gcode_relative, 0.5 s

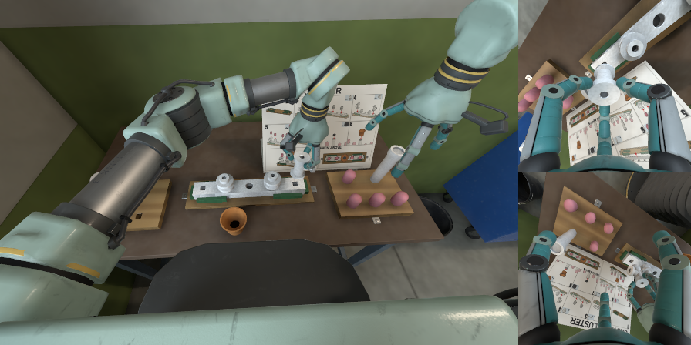R 400 -340 292, 0 0 -100, 0 100 0, 142, tips 0 -82 147, 71 41 147, -71 41 147. L 469 -146 184, -1 0 -100, 17 99 0, 41, tips 0 28 146, 25 -14 146, -25 -14 146. Base. Head -3 53. Camera 100 -7 612, 60 -3 -80, -5 -100 0

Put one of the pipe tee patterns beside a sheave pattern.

T2 G91 G1 X-0.1 Y-0.1 Z-12.3 A0.2 B-0.1 C0.0 S25.7
